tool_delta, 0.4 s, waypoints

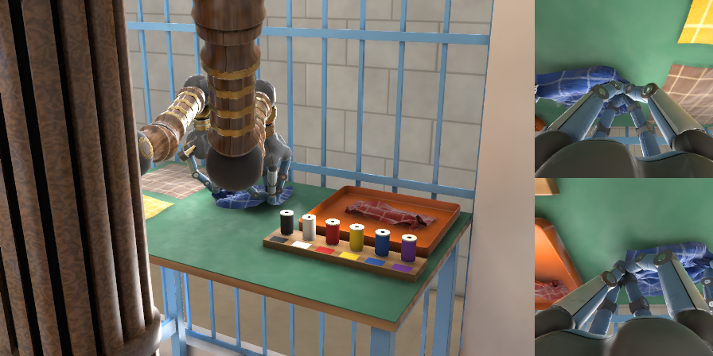R -3 587 1536, 8 99 14, -25 -11 96, 0, tips 0 -8 183, 18 0 168, 3 4 181, -10 0 184. L -160 587 1625, 9 99 14, -96 12 -24, 3, tips 0 8 179, 10 0 181, -1 -14 179, -10 -3 179. Base. Camera 618, -1 33 94, 100 2 0

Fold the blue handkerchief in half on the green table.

R494504480492493500500t500536478i493500497m497458469r547500466 L494495480508493500497t500474481i460500468m501538471r537503472 B500500500
